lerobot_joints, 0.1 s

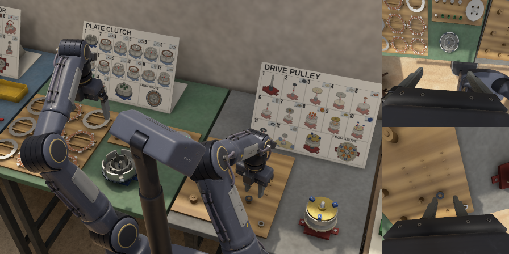R joints -69 48 -70 109 29 57 4, 406 -108 77, 0 -1 -100, -25 -97 1, 38. L joints -15 -5 -21 75 -23 107 -13, 323 392 356, 0 0 -100, 0 -100 0, 110. Torso joints 476. Base. Camera -654 -397 1432, 65 30 -70, 37 -93 -6
{"right_j1.pos": -69.4, "right_j2.pos": 47.9, "right_j3.pos": -70.0, "right_j4.pos": 108.9, "right_j5.pos": 28.8, "right_j6.pos": 57.1, "right_j7.pos": 4.2, "right_grip.pos": 35, "left_j1.pos": -15.1, "left_j2.pos": -5.2, "left_j3.pos": -20.6, "left_j4.pos": 74.7, "left_j5.pos": -22.9, "left_j6.pos": 106.9, "left_j7.pos": -12.8, "left_grip.pos": 100, "t1.pos": 475.6, "forward.pos": 0.0, "left.pos": 0.0, "turn_left.pos": 0.0}

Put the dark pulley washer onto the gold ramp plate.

{"right_j1.pos": -68.5, "right_j2.pos": 49.1, "right_j3.pos": -66.4, "right_j4.pos": 109.1, "right_j5.pos": 30.0, "right_j6.pos": 54.7, "right_j7.pos": 2.3, "right_grip.pos": 35, "left_j1.pos": -15.1, "left_j2.pos": -5.2, "left_j3.pos": -20.6, "left_j4.pos": 74.7, "left_j5.pos": -22.8, "left_j6.pos": 106.9, "left_j7.pos": -12.8, "left_grip.pos": 100, "t1.pos": 475.6, "forward.pos": 0.0, "left.pos": 0.1, "turn_left.pos": 0.0}
